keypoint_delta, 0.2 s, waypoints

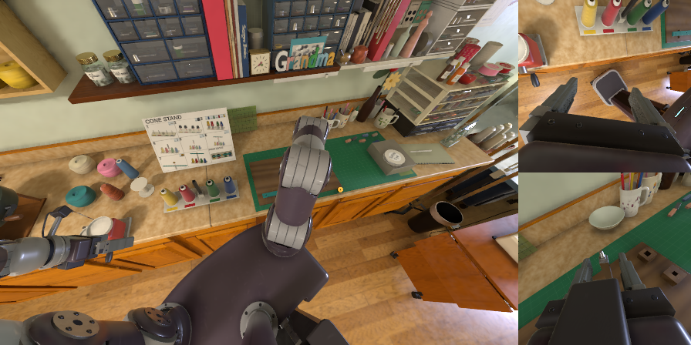R 224 701 631, 26 44 86, 96 0 -29, 50. L -434 548 120, 25 90 36, 97 -22 -12, 94. Base. Head -38 56. Camera 827, 0 83 56, 100 0 0

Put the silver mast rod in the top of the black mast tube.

R510469531483577444483578444 L500500500500500501500500501 B500499500
